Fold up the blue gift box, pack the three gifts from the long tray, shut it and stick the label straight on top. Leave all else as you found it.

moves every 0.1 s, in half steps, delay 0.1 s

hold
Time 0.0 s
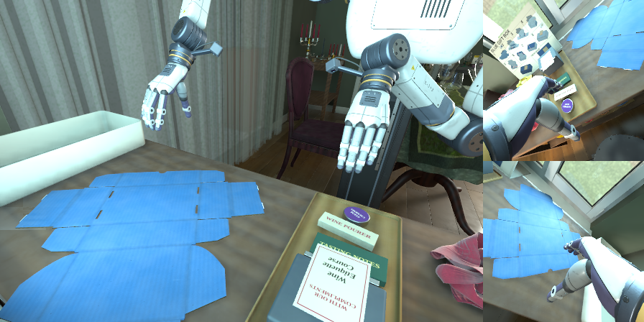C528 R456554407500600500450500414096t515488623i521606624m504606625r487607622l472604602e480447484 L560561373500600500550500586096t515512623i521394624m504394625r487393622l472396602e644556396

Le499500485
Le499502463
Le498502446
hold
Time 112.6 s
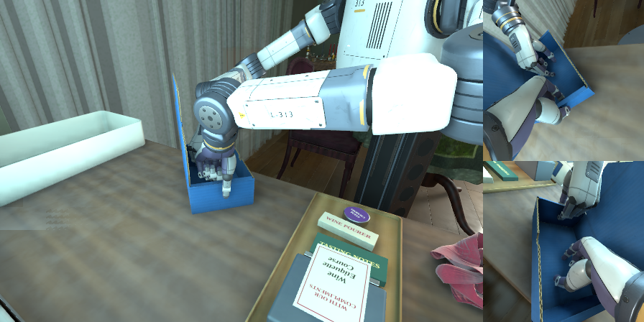C528 R483589400513599496475500403023t515522625i515576626m507544574r490540566l479539560e508535502 L492581364505598483527482405000t516460623i516441624m506456564r490457557l478458552e561511309

Rt496485500 L501502492539500510500t499489495i499514494
Ri500500499 L499504491539500510500t500490496i501513495
Rt497489500 L497508490533498508500t500491497i502511496
L497514490523498506500t500489496i502511496
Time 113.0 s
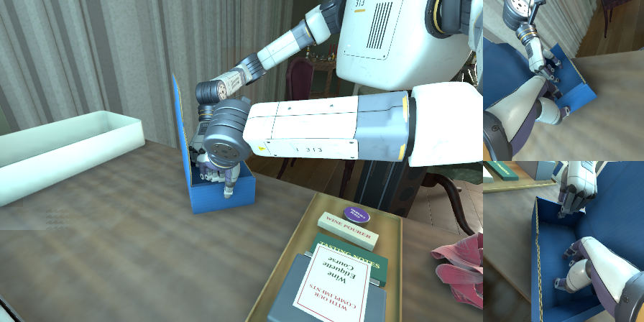C528 R483589400513599497476500403029t514516625i515578626m507544574r490540566l479539560e508535501 L492581364497600508527509404000t517461623i516441624m506454562r490457556l478459551e569518306

Rt498493500i500498500 L496522492514500503500t500489497
Rt498495500 L498530493i501510497
Rt499497500i500497500 L499536491t500490497e501508504
Rt500499501i501496500 L499542491
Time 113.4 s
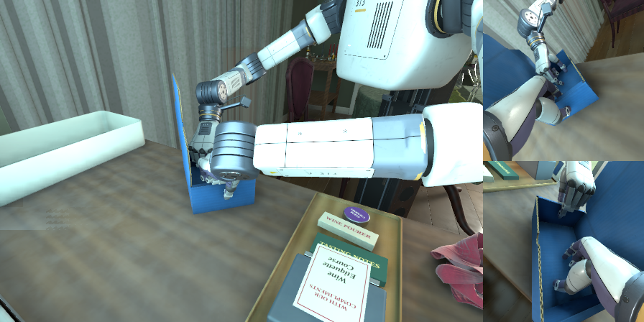C528 R483589400513599497476500403033t513512624i514577625m507544574r490540566l479539560e508535501 L492582364493598520526521406000t517461623i516441624m506453563r490457556l478459551e573522306

Rt501500501i501495500 L500548489
Rt501501501i501495500 L500552489t499490496
Rt502501501 L500554489
Rt502502501
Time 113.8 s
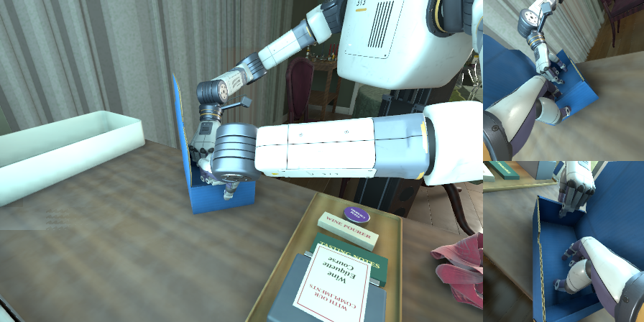C528 R483589401513599497476500403029t512514625i515574625m507544574r490540566l479539560e508534501 L492582364492598520526522406000t517461623i516441624m506452563r490457556l478459551e572522306

Rt503503501
hold
Rt504504500
Ri500501500
Rt504505500
Rt504505500 L500550489t499493498i501507498m500502500
Rt505506500i499501500 L502536494496496492500t500498499i500502499m500500501
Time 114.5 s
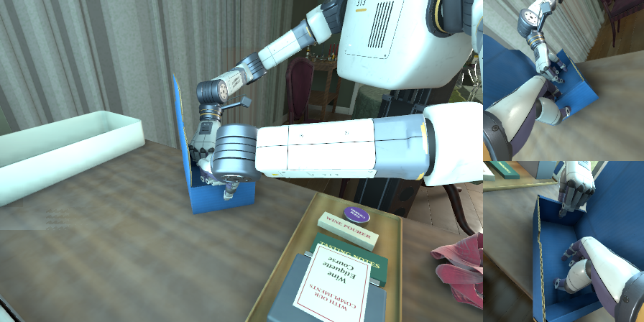C528 R483589401513599498476501403027t513516625i516573625m507544574r490540566l479539560e508534502 L492582364491598520526522406000t517461623i516441624m506453563r490457556l478459551e572522306

Rt505506500 L504522499491496490500t500501500i500499500
Rt505507500i499502500 L503508503489496490500t500503500i500497500
L502496505486498491500t500507500i500495500
Rt503508500 L500486506484500492500t499514501i499489500m500504505r500502504l501501504
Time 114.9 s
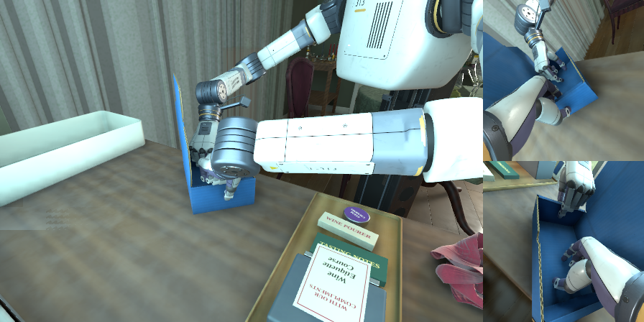C528 R483589401513599498476501403026t516516624i516572625m507544574r490540566l479539560e508534502 L492582364494599515529516406002t517462623i516439625m506452563r490457556l478459551e572520305

Rt502507500i499504501 L496474505481500493500i499491500m500502505r500501504l500501503
Rt501507500i498505501 L497466503483500494500t498509501m500502507r500503505l501503504
L496458501487496495500i500499501m500499504r500501506l501501504e486460493
L496460494493484495500i500500501m500500502l501501504
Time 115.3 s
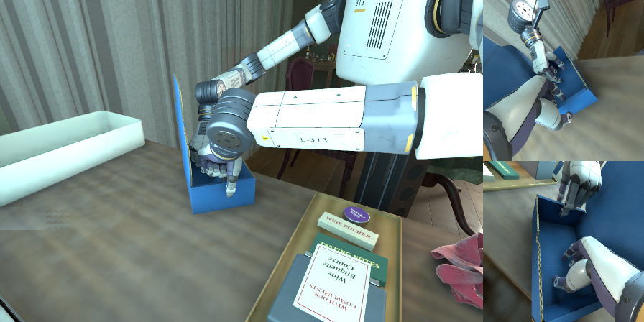C528 R483589401513599497476501403024t517519624i515572625m507544574r490540566l479539560e508534502 L493577365498600503529504404018t516475624i515429625m506455569r490459561l478460555e569514304

Rt501506500i499505501 L495464492501468496500m500500502
Rt500506500i499506501 L496470488506460496500l500500502
L496470488505460498500r500500501
L496470488505460498500m500500502
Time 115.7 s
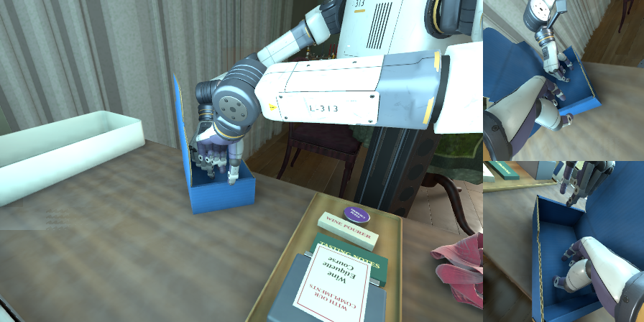C528 R483589401513599497476500403024t516519625i515572625m507544574r490540566l479539560e508535502 L493568363500600502546501411020t515477624i515429626m507455572r490460565l479461559e571508301

Ri499507501 L498470489505460498500
Rt499506500 L497474486505460498500m500501501
L497476484505460498500m500501501
Ri499508500 L496480482505458498500
